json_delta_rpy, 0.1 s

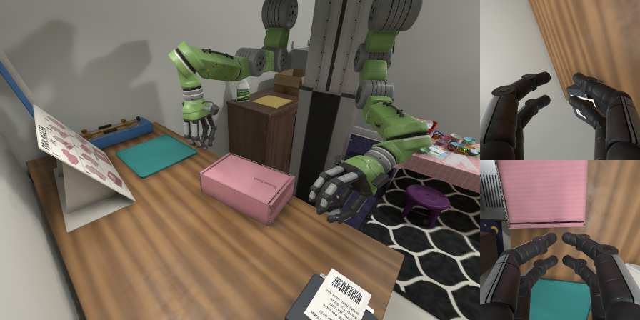R 605 -155 947, -3 10 -99, 100 6 -2, 6, tips 19 -11 146, 18 11 146, -18 11 146, -18 -11 146. L 636 265 943, 81 -36 -47, -32 40 -86, 29, tips 19 24 147, 18 -21 146, -18 -22 146, -18 21 146. Base. Camera 1019 344 1287, -65 -54 -54, -63 77 -1

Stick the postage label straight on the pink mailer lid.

{"right": {"position": {"x": 0.5, "y": -0.5, "z": 0.1}}, "left": {"position": {"x": -2.4, "y": 13.6, "z": -7.4}, "rotation": {"roll": -2.0, "pitch": -1.1, "yaw": 2.9}, "grip": 0.24, "ring": {"ring_x": 0.0, "ring_y": -1.1, "ring_z": -0.5}}}
